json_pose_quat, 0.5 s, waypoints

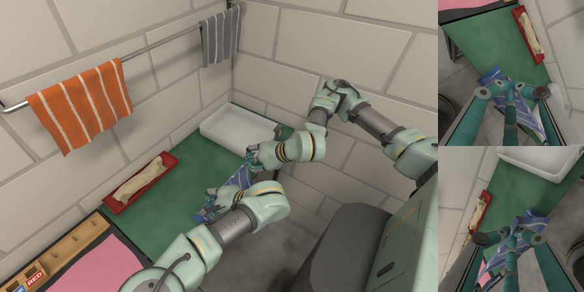R 509 -112 1020, 70 0 -72, -72 0 -70, 0, tips 0 -8 147, 6 3 148, -3 2 145. L 509 90 1019, 70 0 -72, 72 0 70, 0, tips 0 8 148, 6 -4 147, -5 -4 148. Base. Camera 255 346 1625, 45 -53 -72, -78 -62 -3
{"right": {"position": [0.509, -0.112, 1.020], "rotation": [0.264, -0.655, 0.656, -0.267], "gripper": 0.000, "thumb": [0.000, -0.008, 0.147], "index": [0.006, 0.003, 0.148], "middle": [-0.003, 0.002, 0.145]}, "left": {"position": [0.509, 0.090, 1.019], "rotation": [0.264, 0.655, 0.656, 0.266], "gripper": 0.000, "thumb": [0.000, 0.008, 0.148], "index": [0.006, -0.004, 0.147], "middle": [-0.005, -0.004, 0.148]}, "base": [0.000, 0.000, 0.000]}

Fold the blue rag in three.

{"right": {"position": [0.510, -0.112, 1.020], "gripper": 0.049, "thumb": [0.000, 0.025, 0.123], "index": [-0.033, -0.019, 0.107], "middle": [0.031, -0.018, 0.109]}, "left": {"position": [0.511, 0.090, 1.018], "rotation": [0.263, 0.655, 0.656, 0.267], "gripper": 0.051, "thumb": [0.000, -0.025, 0.122], "index": [-0.034, 0.020, 0.107], "middle": [0.032, 0.018, 0.107]}}
